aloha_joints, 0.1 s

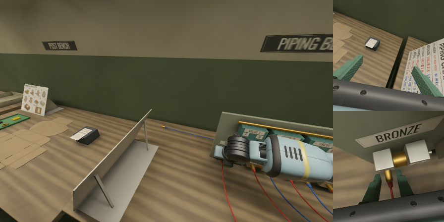R joints 102 52 -98 112 50 -75 88, 536 -281 918, 46 -16 -87, -34 -94 -1, 34. L joints 82 129 -45 123 121 -41 -5, 360 516 1251, 83 -9 -55, -11 -99 0, 110. Torso joints 461. Base. Camera 170 0 1404, 87 0 -49, 0 -100 0
[1.424, 2.254, -0.787, 2.154, 2.105, -0.722, -0.080, 1.00, 1.774, 0.912, -1.703, 1.957, 0.877, -1.318, 1.534, 0.31, 0.461, 0.000, 0.000, 0.000]

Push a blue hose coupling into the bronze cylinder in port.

[1.428, 2.255, -0.786, 2.153, 2.108, -0.725, -0.082, 1.00, 1.812, 0.917, -1.728, 1.979, 0.893, -1.323, 1.548, 0.31, 0.460, 0.000, 0.000, 0.000]
